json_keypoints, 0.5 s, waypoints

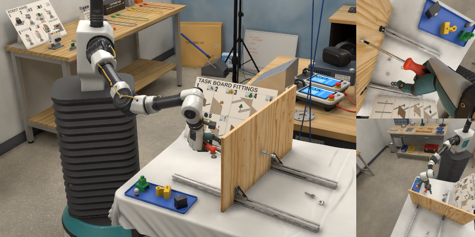R 462 -625 895, 65 49 -58, -52 -27 -81, 0, tips 53 18 120, 18 27 94, 5 35 69, -10 35 63, -25 37 50. Base. Camera 180 -2319 1853, 8 90 -44, 99 -11 -3
{"arm": {"points": [383.8, -684.6, 963.8, 467.2, -622.7, 902.8, 456.9, -628.1, 886.5], "thumb": [52.7, 18.3, 120.0], "index": [17.7, 27.3, 93.5], "middle": [5.4, 35.0, 69.2], "ring": [-10.5, 35.4, 63.4], "little": [-24.6, 37.3, 49.8]}, "base": [0.0, 0.0, 0.000]}

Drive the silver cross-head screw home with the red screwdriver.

{"arm": {"points": [374.9, -689.7, 947.7, 472.8, -625.0, 920.5, 465.8, -625.6, 901.3], "thumb": [52.2, 17.9, 120.2], "index": [17.6, 26.6, 93.6], "middle": [5.8, 36.2, 64.8], "ring": [-9.7, 37.3, 57.1], "little": [-19.3, 37.6, 58.1]}}
